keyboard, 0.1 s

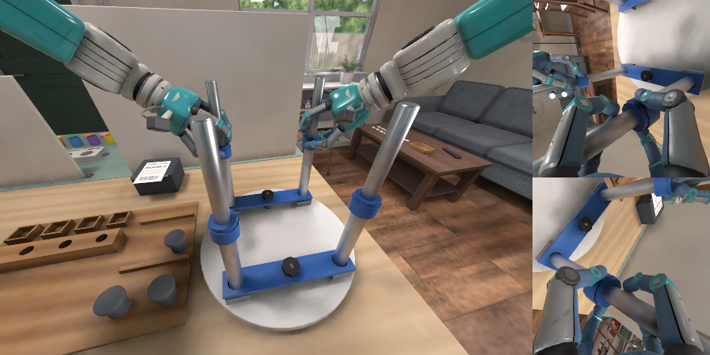R 94 156 388, -65 65 38, -4 -53 84, 30, tips 0 -32 123, 12 0 117, 0 12 117, -33 0 123. L -83 156 343, 75 65 11, -36 54 -76, 28, tips 0 31 123, 12 0 116, 0 -11 116, -33 0 123. Base. Head -8 36. Camera 1171, 0 59 81, 100 0 0

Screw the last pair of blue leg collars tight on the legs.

R> r1 w1 e5 x15 L> s1 e6 j1 x15
